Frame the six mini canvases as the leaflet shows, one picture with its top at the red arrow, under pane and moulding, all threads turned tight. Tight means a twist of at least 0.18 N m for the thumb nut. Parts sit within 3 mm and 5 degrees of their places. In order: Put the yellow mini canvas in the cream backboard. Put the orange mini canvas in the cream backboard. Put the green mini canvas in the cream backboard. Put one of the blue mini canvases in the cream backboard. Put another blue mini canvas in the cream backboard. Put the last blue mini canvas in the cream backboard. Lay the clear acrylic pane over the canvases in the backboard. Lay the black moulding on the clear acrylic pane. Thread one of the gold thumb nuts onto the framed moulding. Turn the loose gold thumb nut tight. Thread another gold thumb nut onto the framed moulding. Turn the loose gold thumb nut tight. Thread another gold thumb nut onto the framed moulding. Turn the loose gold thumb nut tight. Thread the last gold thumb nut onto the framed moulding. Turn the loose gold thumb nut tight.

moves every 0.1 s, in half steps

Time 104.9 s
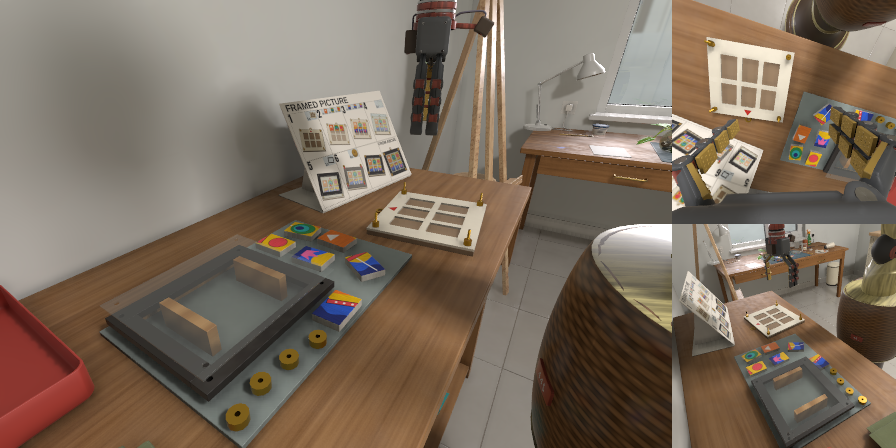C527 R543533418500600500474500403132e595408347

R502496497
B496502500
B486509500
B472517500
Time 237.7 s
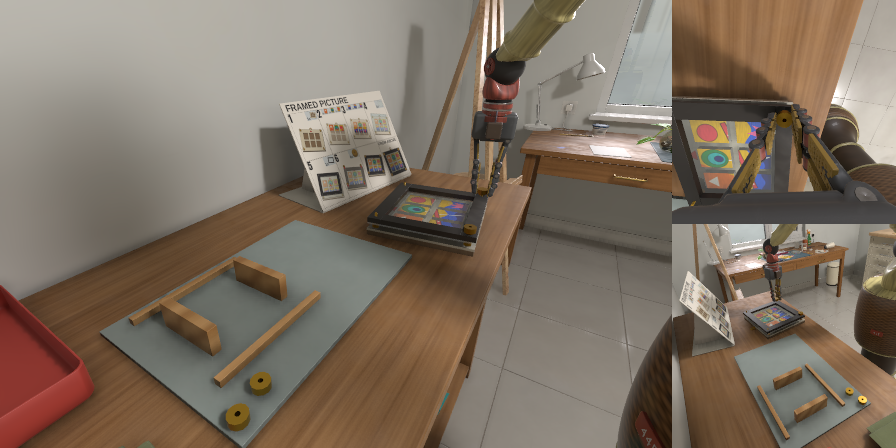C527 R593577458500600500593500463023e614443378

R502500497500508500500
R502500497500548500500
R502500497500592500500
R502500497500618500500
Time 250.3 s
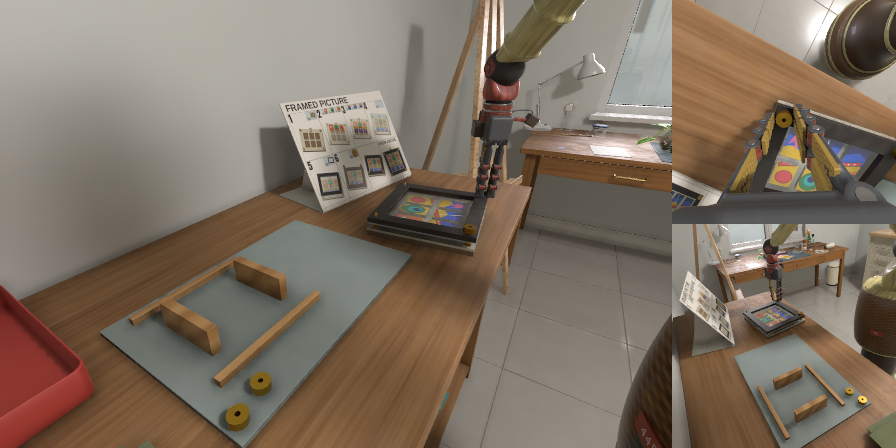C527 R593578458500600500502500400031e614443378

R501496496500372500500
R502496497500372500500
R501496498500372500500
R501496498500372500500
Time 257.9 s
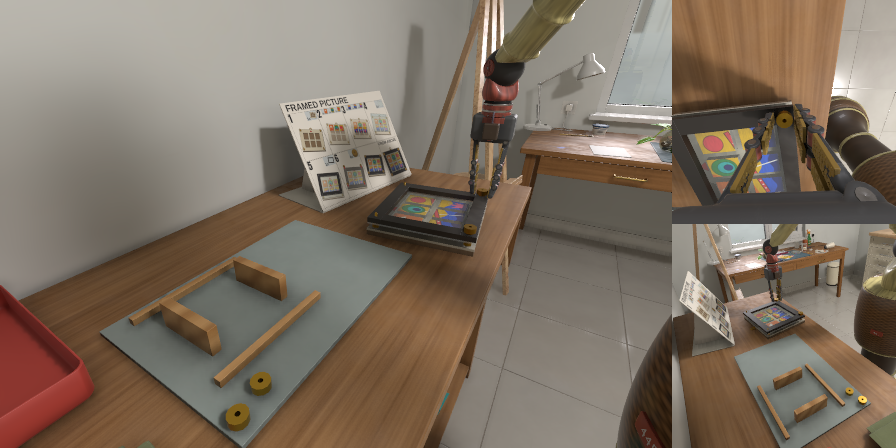C527 R593578458500600500591500459031e614443379

R502496497502422501500
hold
hold
R501496498500500500500
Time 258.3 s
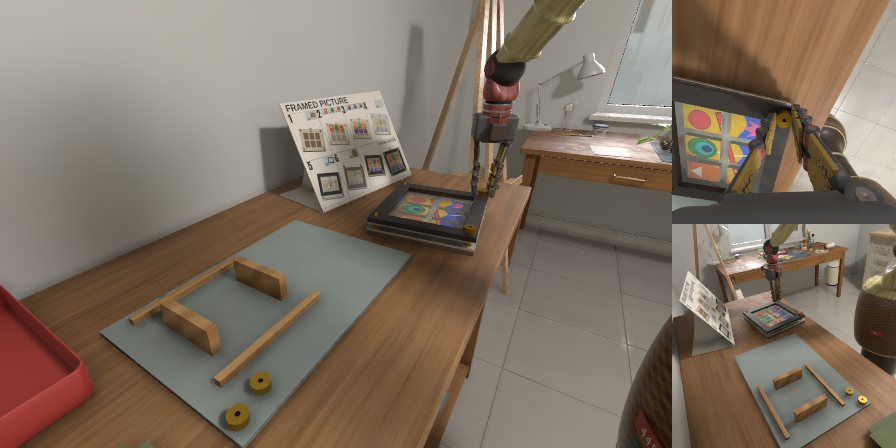C527 R593578458500600500598500481024e614443378

hold
hold
R501496498500500500495
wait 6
R501498498500550500500
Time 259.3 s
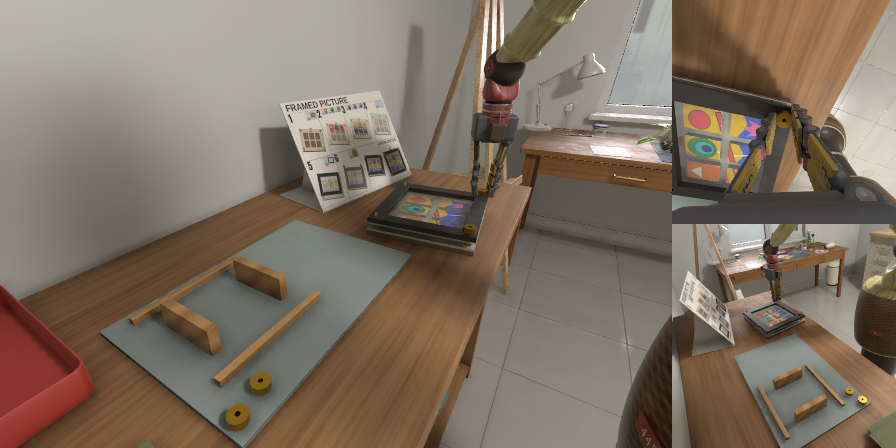C527 R593578458500600500598500479023e614443379

R501498498500600500500
R501498498501626498500
R501498498501628498500
R501498498501628498500
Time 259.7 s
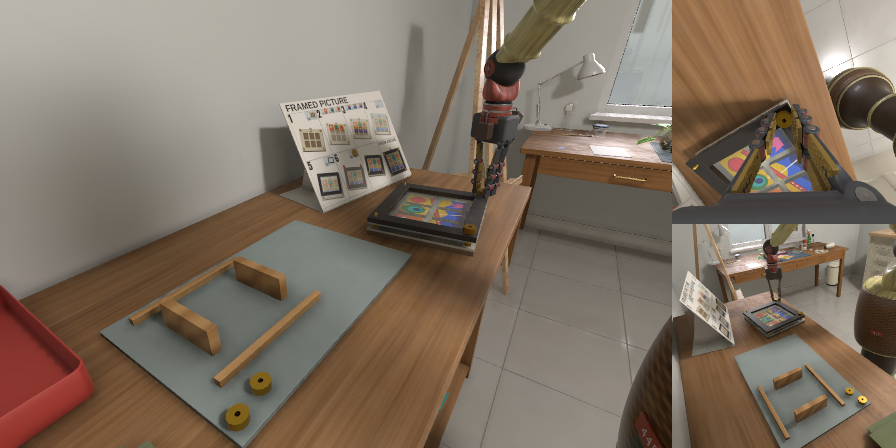C527 R593578458500600500547500412023e614443379

R499498497500628500500
R499498497500628500500
R499498497500628500500
R499498497500628500500
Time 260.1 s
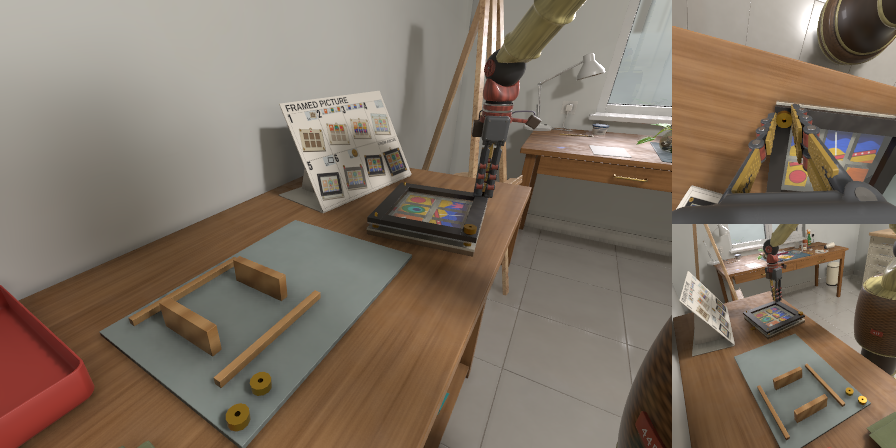C527 R593578458500600500460500408023e614443379

R499498497500628500500
R499498497500628500500
R500498500500628500500
R500498500501628498500
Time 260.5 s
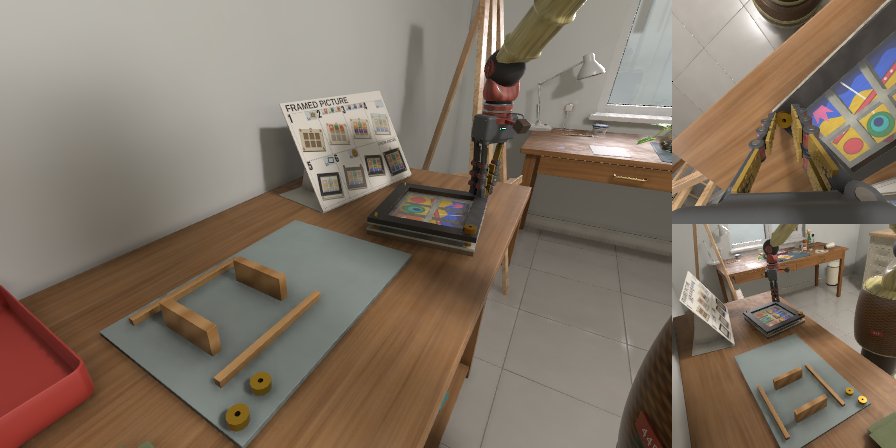C527 R593578458500600500403500474023e614443379

R500498500501626498500
R500498500501626498500
R500498500502628501500
R500498500503628499500
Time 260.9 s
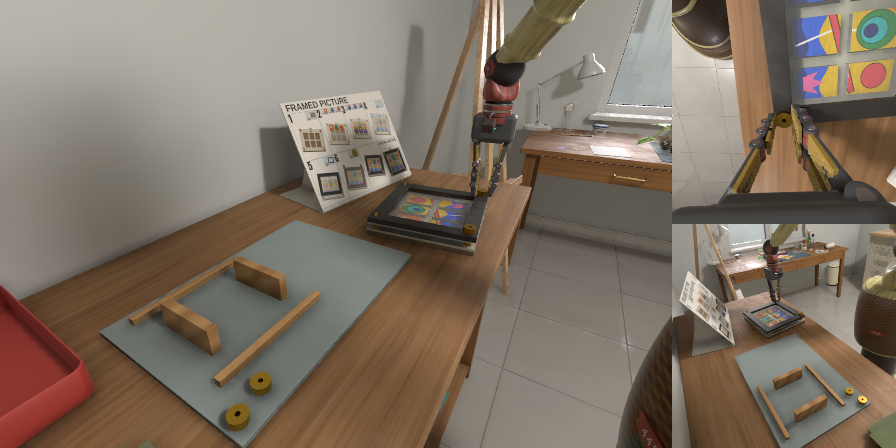C527 R593578457500600500419500559023e614443379

R500498500501628498500
R500498500501628498500
R501498498500628500500
R501498498501628498500
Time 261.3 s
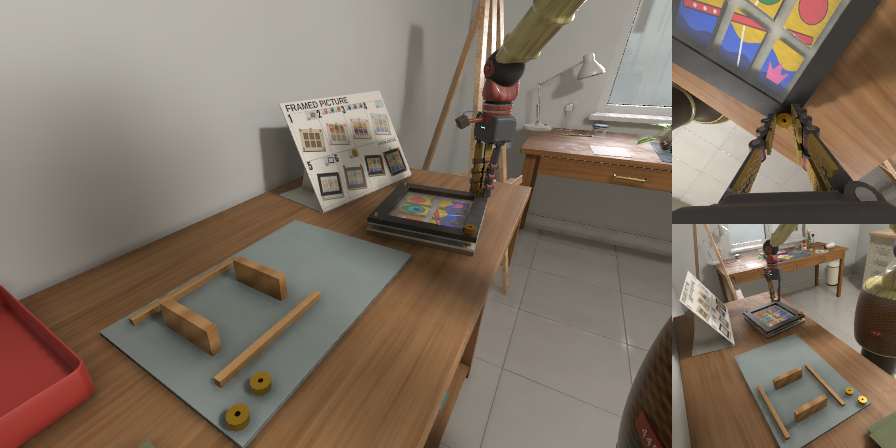C527 R593578458500600500496500600023e614443379

R501498498501628498500
R501498498501628498500
R501498498502620501510
R501498498502578501509
